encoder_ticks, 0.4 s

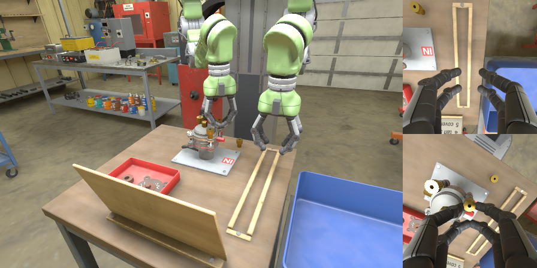R joints -38 -17 64 67 118 150 35, 393 47 953, 0 1 -100, -51 86 0, 16, tips 18 -16 146, 18 16 146, -18 5 143, -18 -5 142. L joints 4 -22 64 72 118 151 24, 451 222 945, 0 -1 -100, 0 100 -1, 31, tips 19 24 146, 18 -24 146, -18 -24 147, -18 24 146. Torso joints 777. Base. Camera 973 295 1251, -77 -42 -47, -45 89 -5
1617,1860,2774,2809,3390,3760,2448,16,18,-16,146,18,16,146,-18,5,143,-18,-5,142,2091,1795,2777,2870,3387,3766,2320,31,19,24,146,18,-24,146,-18,-24,147,-18,24,146,777,0,0,2048

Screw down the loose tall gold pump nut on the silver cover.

1616,1854,2777,2812,3386,3765,2452,12,18,-17,146,18,17,146,-18,6,143,-18,-7,143,2091,1791,2780,2872,3386,3767,2319,31,19,23,146,18,-23,146,-18,-24,147,-18,23,146,777,0,0,2048
